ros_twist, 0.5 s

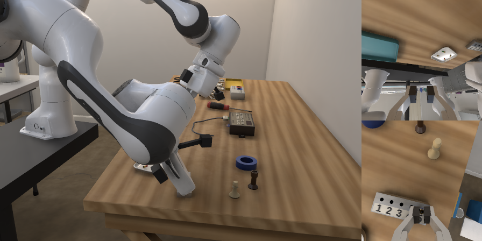R 687 -33 38, 49 25 -84, 47 -89 0, 6. L 612 255 161, -42 -33 -85, 51 -86 8, 16. Camera 832 -712 443, -22 91 -34, 97 25 3

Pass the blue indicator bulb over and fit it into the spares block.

right_twist: {linear: {x: 0.000, y: 0.000, z: -0.013}, angular: {x: 0.00, y: 0.00, z: 0.00}}
right_gripper: {position: 0.005}
left_twist: {linear: {x: 0.000, y: 0.000, z: 0.000}, angular: {x: 0.00, y: 0.00, z: 0.00}}
left_gripper: {position: 0.016}
